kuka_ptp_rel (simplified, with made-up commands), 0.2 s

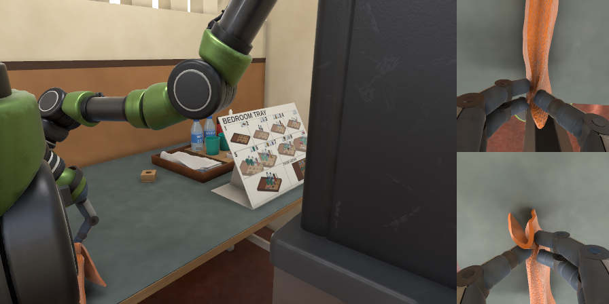R joints -22 25 62 37 -70 110, 585 51 112, 0 0 -100, -10 -99 0, 1, tips 0 -9 142, 12 10 145, -12 9 145. L joints -14 -7 102 40 -89 100, 404 70 111, 0 0 -100, -10 -99 0, 3, tips 0 9 142, 12 -10 145, -12 -11 145. Torso joints 773. Base. Camera -127 234 448, 62 -72 -31, -76 -66 0

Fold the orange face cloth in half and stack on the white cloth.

R: PTP_REL {A1 -0.02, A2 -0.32, A3 4.08, A4 -0.68, A5 -3.02, A6 2.35}
R: GRIP(0.0)
L: PTP_REL {A1 0.02, A2 0.17, A3 3.40, A4 0.10, A5 -2.77, A6 2.27}
L: GRIP(0.0)
